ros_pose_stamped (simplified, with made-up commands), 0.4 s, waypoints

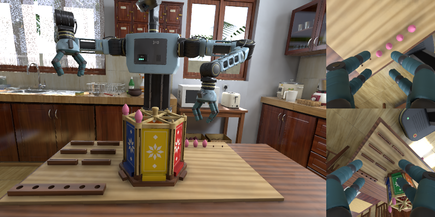R 445 -257 343, 9 14 -99, -82 57 0, 60, tips 19 -38 131, 19 38 131, -19 38 131, -19 -38 131. L 319 323 158, 6 -3 -100, -42 -91 0, 33, tips 19 25 131, 19 -25 131, -19 -24 131, -19 24 131. Base. Camera 1070 273 347, -96 -18 -20, -20 98 4
right_pose: {position: {x: 0.4445, y: -0.2566, z: 0.3427}, orientation: {x: -0.463, y: 0.883, z: 0.038, w: 0.074}}
right_gripper: {position: 0.0601}
right_thumb: {thumb_x: 0.0189, thumb_y: -0.0383, thumb_z: 0.1308}
right_index: {index_x: 0.0186, index_y: 0.0381, index_z: 0.1309}
right_middle: {middle_x: -0.0186, middle_y: 0.0384, middle_z: 0.1306}
right_ring: {ring_x: -0.0186, ring_y: -0.0382, ring_z: 0.1308}
left_pose: {position: {x: 0.3195, y: 0.3229, z: 0.1584}, orientation: {x: 0.976, y: -0.214, z: 0.034, w: 0.007}}
left_gripper: {position: 0.0334}
left_thumb: {thumb_x: 0.0189, thumb_y: 0.0248, thumb_z: 0.1308}
left_index: {index_x: 0.0186, index_y: -0.0249, index_z: 0.1313}
left_middle: {middle_x: -0.0186, middle_y: -0.0243, middle_z: 0.1309}
left_ring: {ring_x: -0.0186, ring_y: 0.0237, ring_z: 0.1307}
base: {forward: 0.0000, left: 0.0000, turn_left: 0.000}

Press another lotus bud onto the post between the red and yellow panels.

right_pose: {position: {x: 0.4442, y: -0.2566, z: 0.3428}, orientation: {x: -0.463, y: 0.883, z: 0.038, w: 0.074}}
right_gripper: {position: 0.0608}
right_thumb: {thumb_x: 0.0190, thumb_y: -0.0388, thumb_z: 0.1307}
right_index: {index_x: 0.0186, index_y: 0.0388, index_z: 0.1307}
right_middle: {middle_x: -0.0186, middle_y: 0.0392, middle_z: 0.1303}
right_ring: {ring_x: -0.0186, ring_y: -0.0390, ring_z: 0.1306}
left_pose: {position: {x: 0.2822, y: 0.3467, z: 0.0372}, orientation: {x: 0.976, y: -0.214, z: 0.033, w: 0.008}}
left_gripper: {position: 0.0323}
left_index: {index_x: 0.0186, index_y: -0.0248, index_z: 0.1313}
left_middle: {middle_x: -0.0186, middle_y: -0.0241, middle_z: 0.1305}
left_ring: {ring_x: -0.0186, ring_y: 0.0231, ring_z: 0.1306}
base: {forward: 0.0000, left: 0.0001, turn_left: 0.000}
